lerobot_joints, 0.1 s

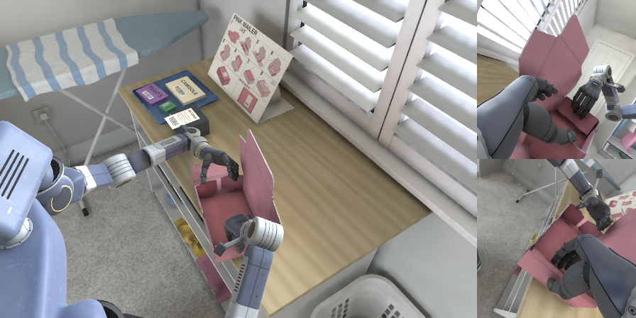R joints 24 53 -52 88 73 -89 -39, 471 -25 820, -3 3 -100, 10 99 3, 25, tips 13 27 124, 21 68 125, 4 68 125, -12 69 121, -28 69 109. L joints 35 56 -46 27 131 -103 -36, 536 195 852, -50 -85 -15, -77 51 -38, 80, tips 21 -3 126, 21 -97 126, 4 -100 125, -12 -98 121, -23 -98 105. Torso joints 443. Base. Camera 181 -528 1773, 36 59 -72, 85 -52 -1
{"right_j1.pos": 24.3, "right_j2.pos": 52.8, "right_j3.pos": -52.3, "right_j4.pos": 87.5, "right_j5.pos": 72.9, "right_j6.pos": -89.3, "right_j7.pos": -38.6, "right_grip.pos": 26, "right_thumb_x.pos": 12.9, "right_thumb_y.pos": 27.5, "right_thumb_z.pos": 123.7, "right_index_x.pos": 21.0, "right_index_y.pos": 67.9, "right_index_z.pos": 125.5, "right_middle_x.pos": 3.9, "right_middle_y.pos": 67.8, "right_middle_z.pos": 124.8, "right_ring_x.pos": -12.2, "right_ring_y.pos": 69.3, "right_ring_z.pos": 121.4, "right_little_x.pos": -27.8, "right_little_y.pos": 69.2, "right_little_z.pos": 109.5, "left_j1.pos": 35.2, "left_j2.pos": 56.1, "left_j3.pos": -46.0, "left_j4.pos": 26.8, "left_j5.pos": 131.0, "left_j6.pos": -103.0, "left_j7.pos": -36.4, "left_grip.pos": 84, "left_thumb_x.pos": 21.3, "left_thumb_y.pos": -2.8, "left_thumb_z.pos": 125.7, "left_index_x.pos": 20.7, "left_index_y.pos": -97.0, "left_index_z.pos": 126.1, "left_middle_x.pos": 4.2, "left_middle_y.pos": -99.5, "left_middle_z.pos": 125.1, "left_ring_x.pos": -12.1, "left_ring_y.pos": -98.1, "left_ring_z.pos": 121.0, "left_little_x.pos": -23.4, "left_little_y.pos": -98.4, "left_little_z.pos": 105.1, "t1.pos": 443.1, "forward.pos": 0.0, "left.pos": 0.0, "turn_left.pos": 0.0}

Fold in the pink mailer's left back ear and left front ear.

{"right_j1.pos": 26.3, "right_j2.pos": 49.1, "right_j3.pos": -53.7, "right_j4.pos": 92.2, "right_j5.pos": 66.4, "right_j6.pos": -85.8, "right_j7.pos": -33.0, "right_grip.pos": 9, "right_thumb_x.pos": 12.9, "right_thumb_y.pos": 32.0, "right_thumb_z.pos": 122.8, "right_index_x.pos": 21.6, "right_index_y.pos": 65.4, "right_index_z.pos": 125.3, "right_middle_x.pos": 3.9, "right_middle_y.pos": 67.6, "right_middle_z.pos": 124.9, "right_ring_x.pos": -12.2, "right_ring_y.pos": 69.3, "right_ring_z.pos": 121.4, "right_little_x.pos": -27.8, "right_little_y.pos": 68.9, "right_little_z.pos": 109.4, "left_j1.pos": 34.8, "left_j2.pos": 55.9, "left_j3.pos": -46.1, "left_j4.pos": 25.7, "left_j5.pos": 130.8, "left_j6.pos": -103.1, "left_j7.pos": -36.5, "left_grip.pos": 85, "left_thumb_x.pos": 14.8, "left_thumb_y.pos": -0.1, "left_thumb_z.pos": 125.1, "left_index_x.pos": 20.7, "left_index_y.pos": -96.0, "left_index_z.pos": 126.1, "left_middle_x.pos": 4.1, "left_middle_y.pos": -98.8, "left_middle_z.pos": 125.1, "left_ring_x.pos": -13.0, "left_ring_y.pos": -96.9, "left_ring_z.pos": 121.3, "left_little_x.pos": -27.6, "left_little_y.pos": -97.8, "left_little_z.pos": 106.0, "t1.pos": 442.6, "forward.pos": 0.0, "left.pos": 0.0, "turn_left.pos": 0.0}
